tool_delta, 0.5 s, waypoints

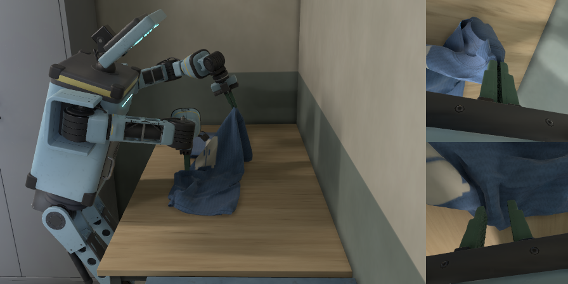R -130 763 1802, 0 100 -1, -4 -1 -100, 30. L 75 543 1943, 39 92 -2, 92 -39 -5, 3. Base. Camera 831, -1 34 94, 100 3 0

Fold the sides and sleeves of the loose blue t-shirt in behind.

R510548460499500491504 L500500500500500500499 B500500500
